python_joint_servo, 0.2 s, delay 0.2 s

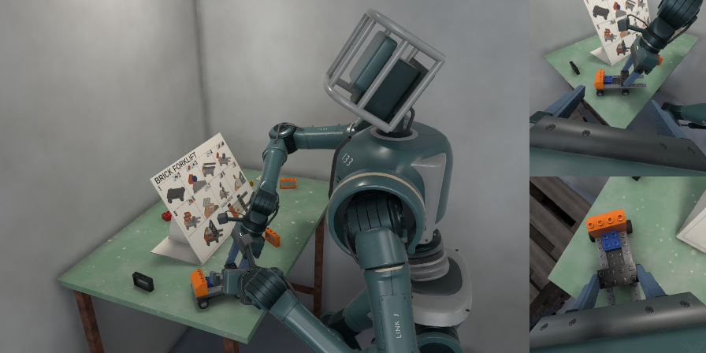R joints 82 16 -104 109 -128 66 67, 409 54 65, 35 26 -90, 61 -79 0, 63. L joints -22 34 24 142 -98 71 -47, 336 206 172, 51 -70 -49, -85 -48 -20, 110. Torso joints 316. Base. Camera 40 964 802, 26 -87 -43, -96 -28 -3
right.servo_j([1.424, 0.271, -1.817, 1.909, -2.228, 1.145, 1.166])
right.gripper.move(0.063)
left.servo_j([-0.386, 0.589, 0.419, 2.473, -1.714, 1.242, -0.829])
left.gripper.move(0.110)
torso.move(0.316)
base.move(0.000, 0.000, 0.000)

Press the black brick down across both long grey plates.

right.servo_j([1.418, 0.272, -1.821, 1.906, -2.234, 1.140, 1.165])
right.gripper.move(0.053)
